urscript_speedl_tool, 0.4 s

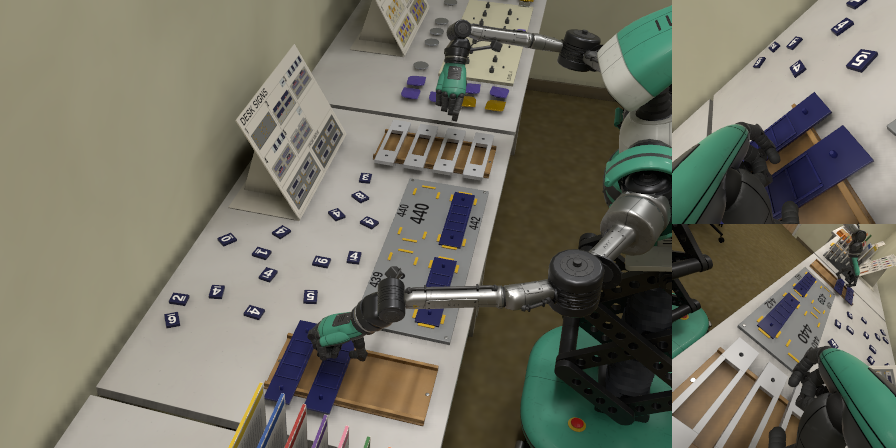R 323 1115 1895, 2 100 1, -20 1 -98, 30, tips 16 16 107, 16 77 107, 6 44 74, -10 40 66, -21 39 60. L 6 1206 1115, 0 100 0, 96 0 -30, 27, tips 16 -17 107, 16 -76 108, 6 -43 74, -10 -40 66, -22 -39 59. Base. Camera 2023, 0 62 79, 100 0 0

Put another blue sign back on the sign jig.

speedl(in_tool([0.000, -0.001, -0.001, 0.00, 0.00, 0.00]), a=5) # right
rq_move(177) # right
set_thumb([0.000, 0.000, 0.000]) # right
set_index([0.000, 0.000, 0.000]) # right
set_middle([0.000, 0.000, 0.000]) # right
set_ring([0.000, 0.000, 0.000]) # right
set_little([0.000, 0.000, 0.000]) # right
speedl(in_tool([-0.021, -0.008, 0.027, -0.01, -0.01, 0.00]), a=5) # left
rq_move(182) # left
set_thumb([0.000, 0.000, 0.000]) # left
set_index([0.000, 0.000, 0.000]) # left
set_middle([0.000, 0.000, 0.000]) # left
set_ring([0.000, 0.000, 0.000]) # left
set_little([0.000, 0.000, 0.000]) # left
set_base([0.000, 0.000, 0.000])
